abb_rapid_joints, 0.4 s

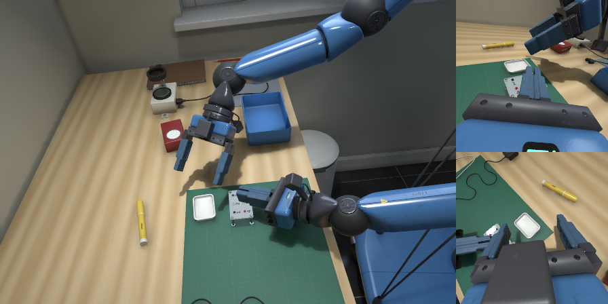R joints -14 43 36 47 -53 -72, 714 79 86, 33 69 -65, 90 -43 1, 94. L joints -2 -1 78 -83 21 -101, 612 118 56, 91 -38 -18, -39 -92 0, 3. Torso joints 687. Camera 556 597 642, 12 -72 -69, -99 -7 -10
T_ROB_R: MoveAbsJ [-14.1,42.9,36.0,47.2,-53.0,-71.5], vmax, fine, tool0;
T_ROB_R: g_MoveTo 94.0;
T_ROB_L: MoveAbsJ [-2.2,-1.2,77.7,-82.9,20.5,-101.4], vmax, fine, tool0;
T_ROB_L: g_MoveTo 3.3;
Set_torso [687.3];

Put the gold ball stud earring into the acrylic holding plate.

T_ROB_L: MoveAbsJ [-1.8,-0.8,76.3,-80.4,21.0,-104.1], vmax, fine, tool0;
T_ROB_L: g_MoveTo 0.0;
